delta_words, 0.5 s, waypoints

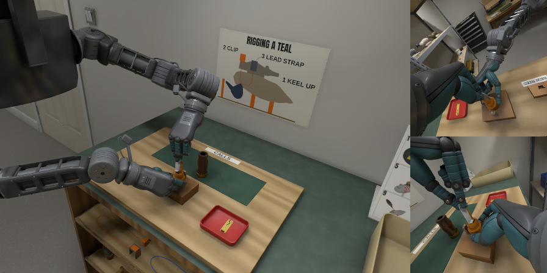R -49 546 645, 48 58 66, 81 0 -59, 14, tips 19 28 124, 17 68 125, 6 45 62, -10 43 56. L -46 461 647, -3 100 -3, 36 4 93, 0, tips 15 -39 125, 17 -50 125, 6 -45 63, -10 -43 56. Camera 614, 3 51 86, 100 -7 0

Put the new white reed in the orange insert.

R left 1 down 4 away 1 tipleft 1 close 14t503534486i503470488m500500500r500500500 L up 3 near 1 ccw 1t504489497i501507498m500500500r500500500
